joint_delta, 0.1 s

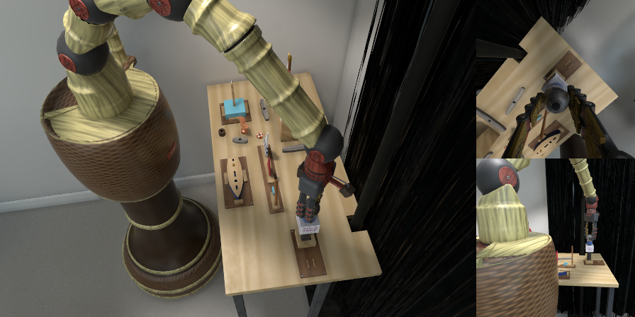R joints 11 38 27 72 1 43 -172, 690 -119 221, -1 1 -100, -34 -94 -1, 49. Torso joints 416. Camera 710 -625 1098, -24 56 -80, 95 30 -7

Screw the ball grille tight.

R500501500500501500559491
